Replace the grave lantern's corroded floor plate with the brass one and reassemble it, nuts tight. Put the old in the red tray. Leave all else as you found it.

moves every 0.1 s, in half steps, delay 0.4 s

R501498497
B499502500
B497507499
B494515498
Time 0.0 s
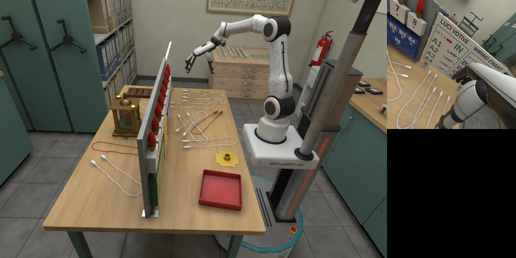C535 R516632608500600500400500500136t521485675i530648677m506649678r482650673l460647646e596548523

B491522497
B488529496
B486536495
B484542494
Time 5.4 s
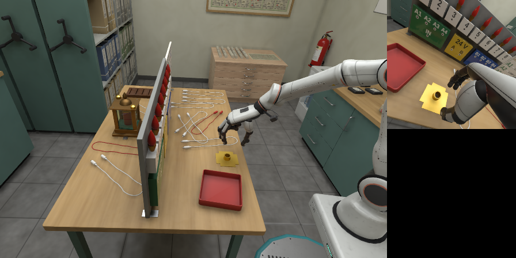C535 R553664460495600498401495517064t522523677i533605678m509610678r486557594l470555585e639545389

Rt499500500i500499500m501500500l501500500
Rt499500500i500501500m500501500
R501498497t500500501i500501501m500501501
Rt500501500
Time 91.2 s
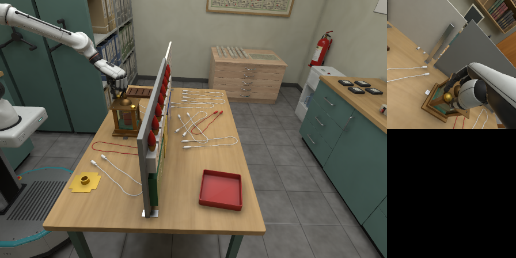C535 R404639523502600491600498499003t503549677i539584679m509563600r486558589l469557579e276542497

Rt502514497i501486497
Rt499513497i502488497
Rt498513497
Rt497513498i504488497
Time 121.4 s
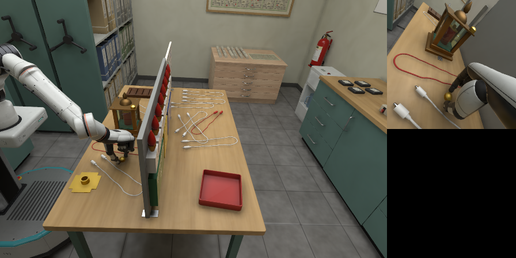C535 R423682446508600497549498587017t521540676i522592678m510564589r486561579l469560572e322577459

Rt500501500i500500499
hold
Rr499500500l501500500
hold
R498498504
Rt500501500
hold
Rt499502500
hold
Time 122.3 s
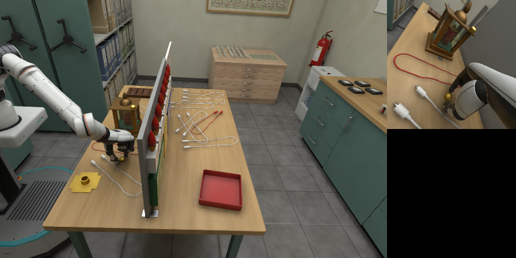C535 R423682446508600497549498587019t521538676i522593677m510564589r486561579l468560572e322577459

R498496501
R498482501
R499464503500502500500t501496501i500504501m500499505r500499502l501499502
R500440516500510500500t501495501i500505501m500498510r500499505l502497507
R503424536498520501500m499497511r500496507l501498505
R505414551498528501500m499497506r500498508l501498507
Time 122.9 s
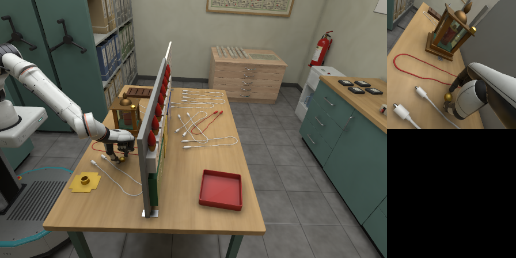C535 R423682447508600497549498587017t521540676i522593677m510564589r486561579l468560572e322576460

R505414558498532501500t500499500i499501500m500499505r500500506l501499506
R505416558497532499500m500500503r500501505l501499506
R505416558497534499500m500500503r500500503l500500503
R505416558500534500500m500501503r500499502l500500502
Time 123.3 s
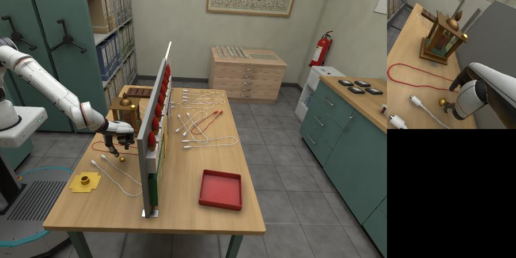C535 R423671450508600497556498583022t521536677i522597678m509562598r486559585l469557577e317570464

R505418558500532500500r500499502
R506422560498534501500
R506432560498534501500
R508444559499532498500
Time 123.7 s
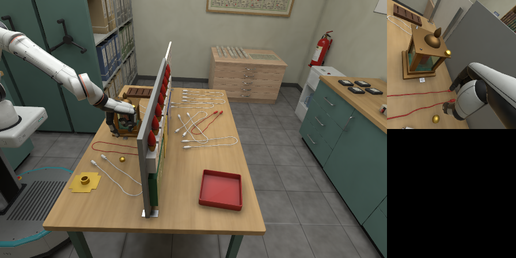C535 R425652463506600494575500566023t521535677i521599678m509560603r486558592l470556584e307557474

R505456558499532498500
R505472558498534501500
R505486558498534501500
R507502557500534500500
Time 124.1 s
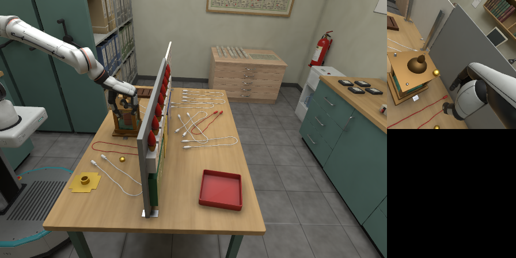C535 R426636476503600492590501544023t521535677i521599678m509561605r486557594l470556585e298551483

R504510556500532500500
R504514545498524501500
R502512529498516501500
R498508513500508500500
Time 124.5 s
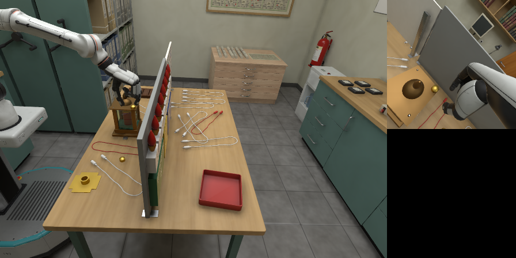C535 R428630488500600491598502520023t521535677i521599678m509561605r486557594l470556585e295548489

hold
R497498499
hold
hold
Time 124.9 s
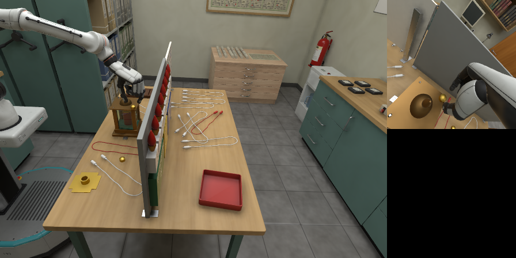C535 R429632498498600491600502501023t521535677i521599678m509561605r486557594l470556585e296549494

R499502498
R499506498
R497506499
R497506499
R497506499
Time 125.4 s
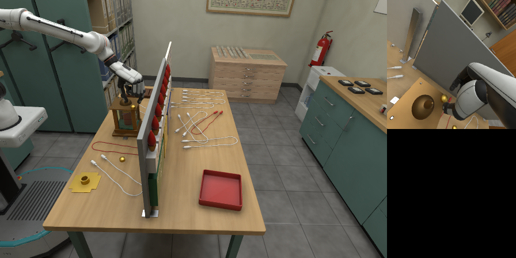C535 R429633498498600491600502500023t521535677i521599678m509561605r486557594l470556585e296549494

R499506498
R499506498
R497508499
R497508499
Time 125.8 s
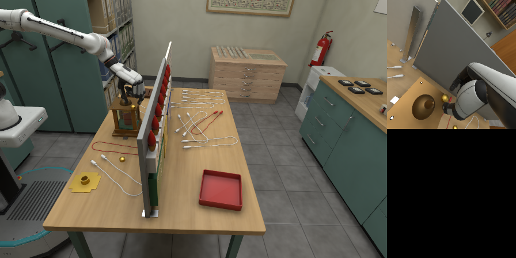C535 R429634498498600491600502500023t521535677i521599678m509561605r486557594l470556585e296549494

R497508499
R497506499
R497506499
R499506498
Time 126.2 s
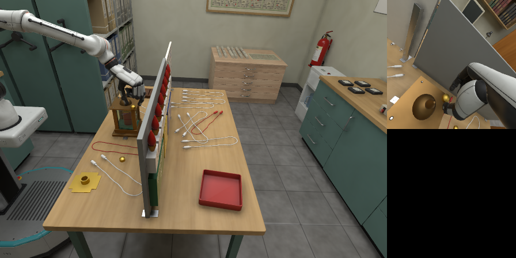C535 R429636498498600491600502500023t521535677i521599678m509561605r486557594l470556585e297549494

R499508498
R497508499
R497508499
R497498499
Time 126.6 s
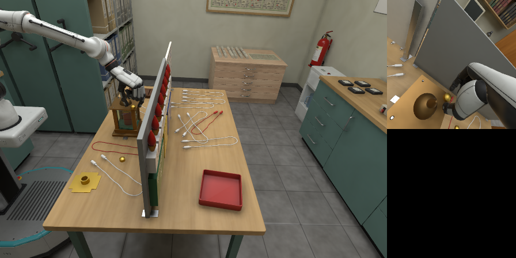C535 R429638498498600491600502500023t521535677i521599678m509561605r486557594l470556585e297549494

hold
Rt500499500
hold
hold
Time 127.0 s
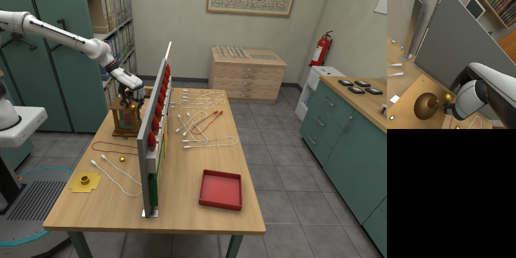C535 R429640498498600491600502500023t521535677i521599678m509561605r486557594l470556585e297549494

hold
hold
hold
R499496498
hold
R497496499
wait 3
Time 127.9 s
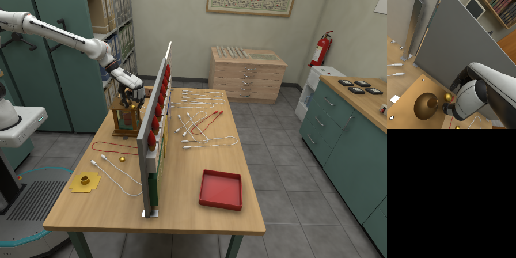C535 R429640498498600491600502500024t521535677i521599678m509561605r486557594l470556585e297549494

hold
hold
R499498498
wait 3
Rt500505500i500495500
hold
Rt500505500i500495500
Rt500504500i500494500m499501501
Rt500504500
Rt500504500i500494500
Rt500504500i501494500
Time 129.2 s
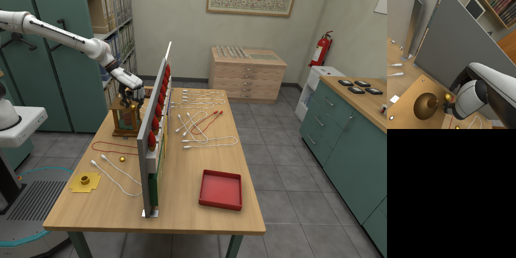C535 R429639498498600491600502500019t521538677i521595678m509561605r486557594l470556585e297549494

Rt500499500i501494500
Rt500502499i500497499
Rt501507498i501493498m500500498r500500498l501500498
R496498498t501513497i501489496m500499495r500500496l501500496
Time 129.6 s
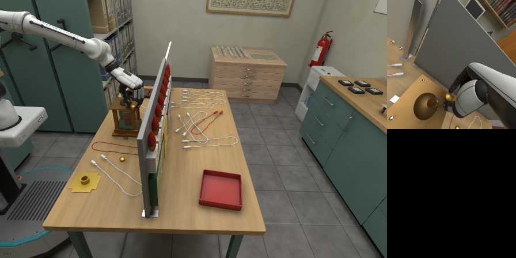C535 R429639498498600491600502500012t521542677i522590678m509562605r486557594l470556585e297549494

Rt501514497i502488496m500499495r500500496
Ri502487496m500500495r500500496l501501496
Rm500500495r500500496l501501496
Rr500500496
Rm500500496r500501496l500501497
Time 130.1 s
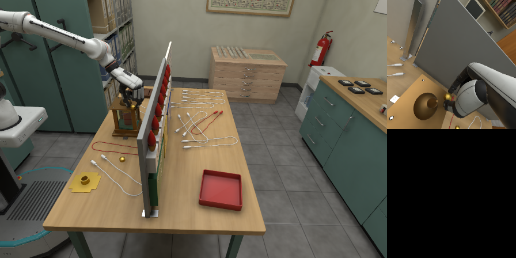C535 R429639498498600491600502500010t522543676i522587678m509562604r486557592l470556583e297549494

Rm500500496r499501496l500501497
hold
Rm500500496r499501497l500501497
Rm500500496l500501497
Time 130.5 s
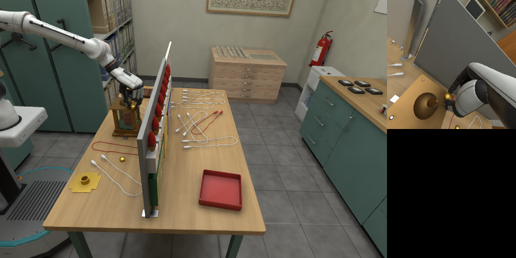C535 R429639498498600491600502500009t522544677i522587678m509562597r486557586l470557578e297549494

hold
Rm500502498r500502498l500501499
hold
hold
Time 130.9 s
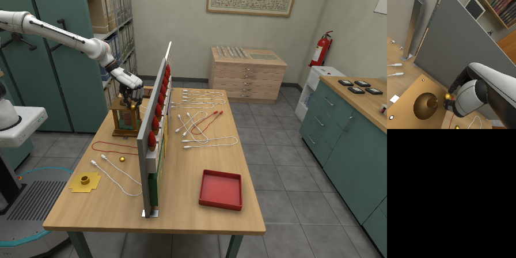C535 R429639498498600491600502500009t522544677i522587678m509562593r486558582l470558575e297549494

Rm500500499r500502499
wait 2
Rt501506498i501494498m500500502r500499502l500500501
Rt500496500i500504500m500500504r500498503l500499502
Rt500495500i500505500m500500505r500498504l501499503
Rm500500504r500499503l501499503
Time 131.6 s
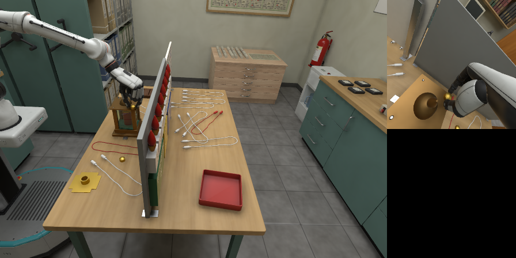C535 R429639498498600491600502500010t522544677i522587678m509564589r486561579l469560572e297549494

Rt501498500i498502500m500500503r500500503
Rt502500500i499500500m500500502l500500502
Rt502501500i499498500m500500502r500500502
Rt501506499i500493499m500500502l501500502
Rt501513498i502486498r500499502
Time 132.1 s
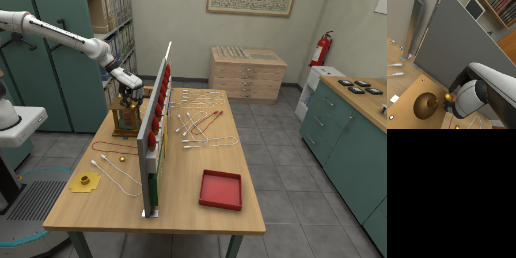C535 R429639498498600491600502500017t521540677i523592678m509564594r486559583l469559575e297549494

Rt500517497i502483497m500500502
Rt497514497i503485496
Rt496514497
Rt495514496i504485495r500500501l500500501
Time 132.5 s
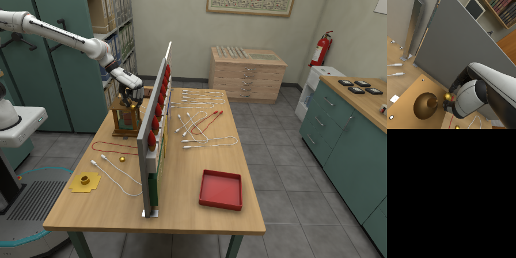C535 R429639498498600491600502500012t523542676i522589678m509563596r486559586l469558578e297549494

Rt496516496i505485495m499500501
Rt496517496i506484495
Rt497518497i506484495
Rt498518497i504483495
